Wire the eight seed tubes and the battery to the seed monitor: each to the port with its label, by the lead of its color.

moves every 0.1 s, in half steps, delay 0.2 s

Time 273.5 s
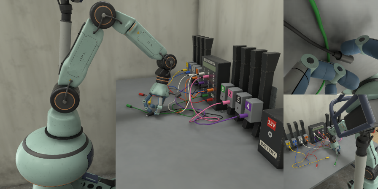C519 R505611493473594479427466441028t500528602i516509635m483510635e457497488

Ri484491491m516490492
Ri483492490m516491492
Ri483495489m517492490
Ri483497489m517493490
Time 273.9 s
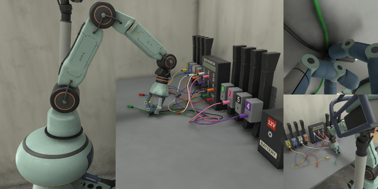C519 R505610493473594479427466441014t500528602i507499633m491503634e457497488

Ri484499490
Ri485500491
hold
hold
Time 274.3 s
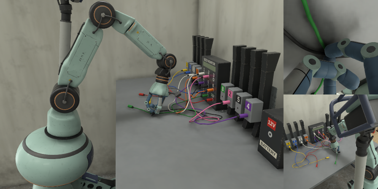C519 R505610493473594479427466441014t500528602i506496633m492503635e457497488

hold
R502484498
R502462498
R498450500
R498450500
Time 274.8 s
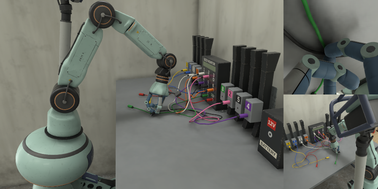C519 R505608493473594479427466441014t500528602i507495633m492502635e455496487

R500470500
hold
hold
R500500500
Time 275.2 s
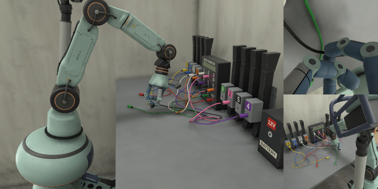C519 R505600493473594479427466441014t500528602i507495634m493502635e452494486

R500500496500496500500
R508504476500486500500
R515506454500474500500
R517510444500468500500
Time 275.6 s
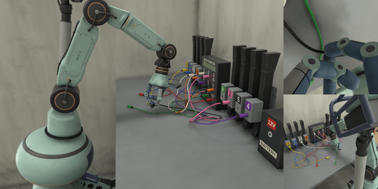C519 R505600492474594478428466439014t500528602i507495634m493502635e452494486

R517512444500466500500
R517516444498464500500
R517522446498466500500
R515528452500472500500
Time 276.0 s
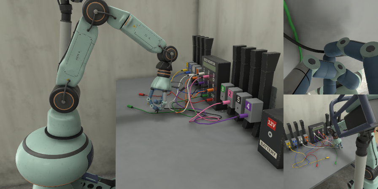C519 R509602480479594473445466424014t500528602i507495634m493502635e452494484

R513530460500480500500
R508528470500488498500
R506522480
R502512490
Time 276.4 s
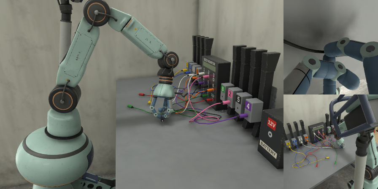C519 R513609470485594470460466415014t500528602i507495633m493502635e455495482

hold
hold
Rt500489514i500505499m502502497
Rt500462528i512514498m490509496
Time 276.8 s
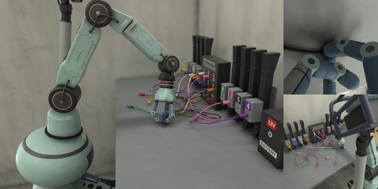C519 R513610469486594470461466414014t500528602i507495633m493502635e456496482

Rt500453526i519519497m484513495
R500498500t500464515i519518497m483512495
R500480500500494500500t500477506i507508501m492505500
R500466502498486500500t500483504i499501502m499500502
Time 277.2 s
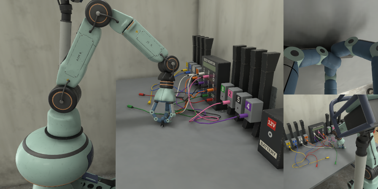C519 R513610469486594469461466415017t500491628i519509631m483511631e456496482

R500464502498478500500t500493502
R498470502500472502500t500501500m502498501
R500474502500470502500
R500476500500468500500
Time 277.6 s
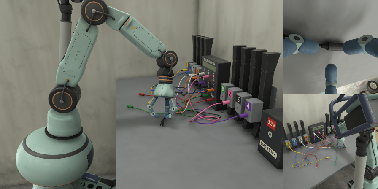C519 R513604469490594467472466410036t500473633i522513632m478513632e450493482

R500476500500468500500
R500478502500470500500
R500486502500482500500
hold
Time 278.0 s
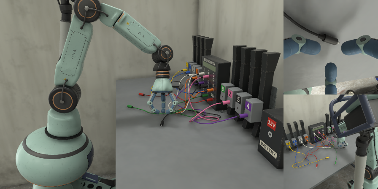C519 R513599469498594466494466406033t500476633i521512632m479512632e444490481

hold
hold
Rt500516503
Rt500523501
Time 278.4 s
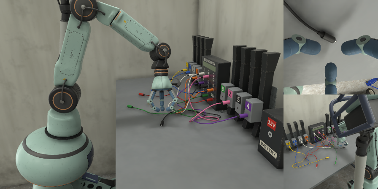C519 R513597469499594466499466406032t500476633i521512632m479512632e443489481

Rt500528490
Rt500531477
Rt500528473
Rt500520478
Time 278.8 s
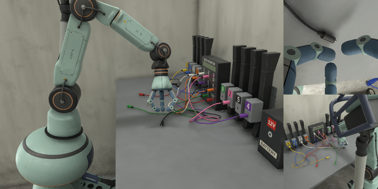C519 R513597469499594466499466406022t500508624i521512632m479512632e443490481

hold
hold
hold
R498520506500508500500
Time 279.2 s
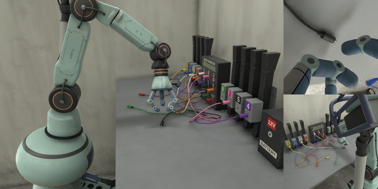C519 R513597469499594466499466406035t500528603i521512632m479512632e443490481

R498542510500518500500
R500552510500520500500
R500548508500518500500
R498538504500510500500
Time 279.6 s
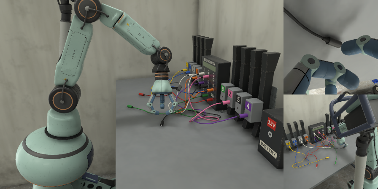C519 R513605471496594466489466407035t500528602i521512632m479512632e449492482

R498528502
R498514500
R500504500
hold
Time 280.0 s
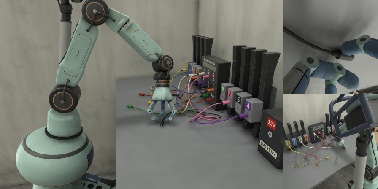C519 R512611471494594466485466407035t500528602i521512632m479512632e453494483

hold
Ri489493503m512493503
Ri487492501m513492501
Ri486492499m514492499
Ri484491493m516491493
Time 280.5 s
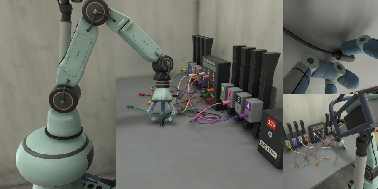C519 R513611471494594466485466407028t500528602i517510635m484509635e453494483

Ri484491491m516491491
Ri483492490m517492490
Ri484495491m516496491
Ri484498491m516498491
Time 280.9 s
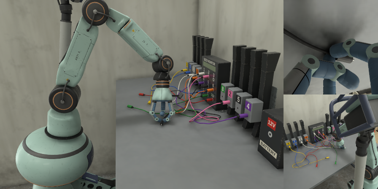C519 R513611471494594466485466407014t500528602i508500634m492500634e453494483

Rm516499491
hold
hold
R500476500500496500500
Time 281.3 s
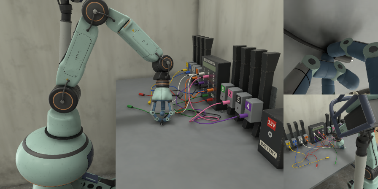C519 R513611471494594466485466407014t500528602i508499635m492499635e453494483

R502448498500490500500
R504434494500480500500
R510432488500470500500
R518438480500464500500
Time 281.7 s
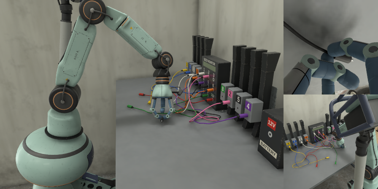C519 R513603471496594466490466406014t500528602i508499635m492499635e446491482

R526444472498462500500
R537456465498464502500
R543466459500464502500
R547478455500464500500
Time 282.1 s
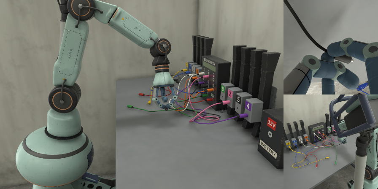C519 R518590466506594466515466407013t500528602i508499635m492499635e440488480

R547484453500462498500
R549488451498462500500
R549492451498462500500
R551494451500464500500
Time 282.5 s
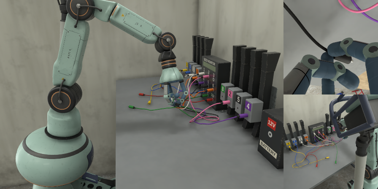C519 R529586457515594470540466415014t500528602i508499635m492499635e443489479

R551494451500466500500
R557494443500476500500
R565492437498486498500
R565492437
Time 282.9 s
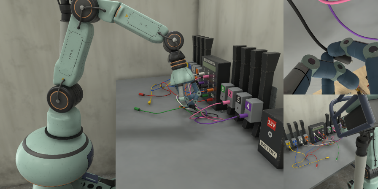C519 R540584446521594474561467428014t500528602i508499635m492499635e450492475

R557494445
R547496455500500500500
R537496467500498500500
R524500488500486500500
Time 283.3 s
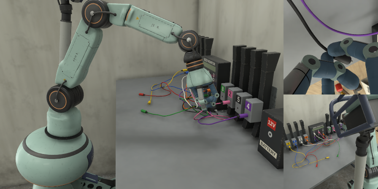C519 R554583434523594475563466430014t500528602i508499635m492498635e461499470

R512506508502474502500
R508508518504468504500
R508508518504466504500
R510508518502464504500
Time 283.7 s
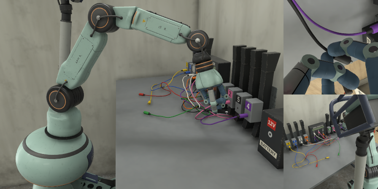C519 R559583432524595479572468439014t500528602i508499635m492498635e464501469

R510508518502466504500
R510508518504466504500
R508510518504466504500
R510510518502466504500
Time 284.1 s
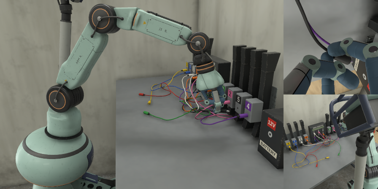C519 R561585437526596488587471459014t500528602i508499635m492498635e465502468

R512508518502466504500
R512508516502466506500
R512508516500466506500
R514508516500466504500
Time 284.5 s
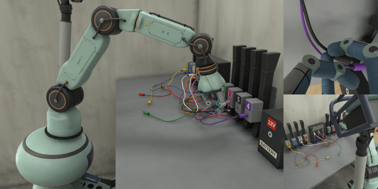C519 R563587441525597496595475483014t500528602i508499635m492498635e468504467

R516508514502468504500
R520506510500476504500
R522508508500484502500
R514504506500490500500
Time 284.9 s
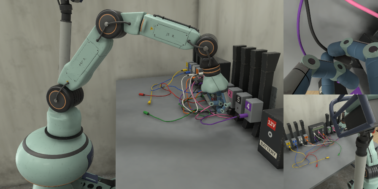C519 R566589444522598502597478507014t500528602i508499635m492498635e472508466

hold
R500498500500500500500
hold
hold
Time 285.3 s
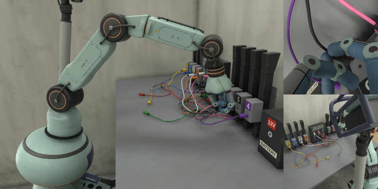C519 R568590446521598503597479513014t500528602i508499635m492498635e474509466

R506496496502490502500
R512492494502482504500
R516496496502488504500
R516500500
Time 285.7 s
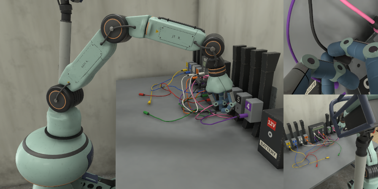C519 R570589445519598505596480519014t500528602i508499635m492498635e476511465

R512500500
R512498500
R510500502
R510500502
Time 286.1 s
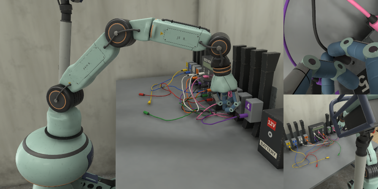C519 R573588445518598506596481520014t500528602i508499635m492498635e478515464

R508500500
hold
hold
R506498502500498482500
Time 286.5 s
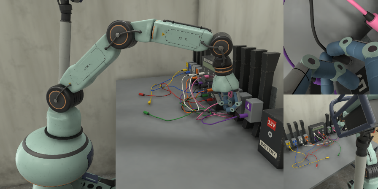C519 R574588445518598506596481520014t500528602i508498635m492497635e479516464

R510496502503498466500
R508494502505500462500
R512496502505500462500
R516498502505500460500
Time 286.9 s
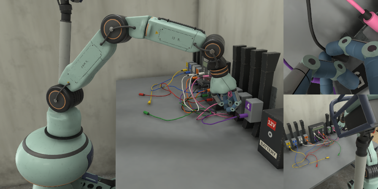C519 R575588446536593508591463520015t500528602i509496634m493495634e472508465

R518496502505500462500
R520496500502500476500
R520498500
R524498502i483505493m515507494
